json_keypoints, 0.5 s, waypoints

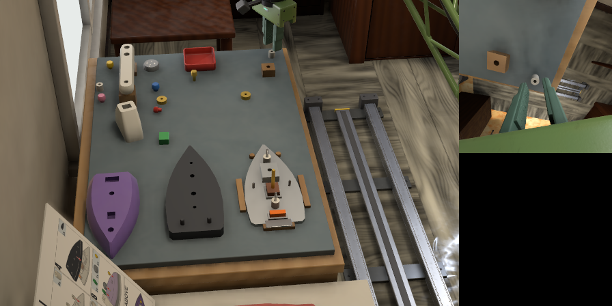R 978 -306 42, 0 0 -100, 98 -20 0, 27. Base. Camera -36 906 1054, 53 -55 -65, -72 -69 0
{"arm": {"points": [978.0, -306.2, 162.3, 954.9, -301.2, 42.4, 1000.6, -310.3, 42.2]}, "base": [0.0, 0.0, 0.000]}

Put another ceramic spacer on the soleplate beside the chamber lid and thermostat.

{"arm": {"points": [977.6, -304.6, 138.4, 954.5, -299.6, 18.5, 1000.1, -308.7, 18.3]}}
